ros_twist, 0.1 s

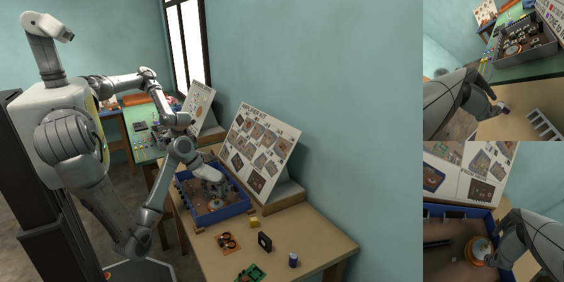R 465 -158 88, 0 0 -100, 75 -66 0, 29, tips 13 19 134, 16 82 135, 7 47 79, -11 43 71. L 424 321 68, 0 0 -100, 51 -86 0, 6, tips 16 -35 135, 17 -67 135, 7 -47 80, -11 -43 71. Base. Camera 214 -849 684, 31 84 -44, 92 -38 -8

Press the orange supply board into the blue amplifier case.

right_twist: {linear: {x: -0.026, y: -0.085, z: 0.017}, angular: {x: -0.01, y: 0.00, z: 1.60}}
right_gripper: {position: 0.029}
right_thumb: {thumb_x: 0.000, thumb_y: 0.000, thumb_z: 0.000}
right_index: {index_x: 0.000, index_y: -0.011, index_z: -0.001}
right_middle: {middle_x: 0.000, middle_y: 0.000, middle_z: 0.000}
right_ring: {ring_x: 0.000, ring_y: 0.000, ring_z: 0.000}
left_twist: {linear: {x: 0.000, y: 0.000, z: 0.000}, angular: {x: 0.00, y: 0.00, z: 0.00}}
left_gripper: {position: 0.006}
left_thumb: {thumb_x: 0.000, thumb_y: 0.000, thumb_z: 0.000}
left_index: {index_x: 0.000, index_y: 0.000, index_z: 0.000}
left_middle: {middle_x: 0.000, middle_y: 0.000, middle_z: 0.000}
left_ring: {ring_x: 0.000, ring_y: 0.000, ring_z: 0.000}
cmd_vel: {linear: {x: 0.000, y: 0.000}, angular: {z: 0.00}}
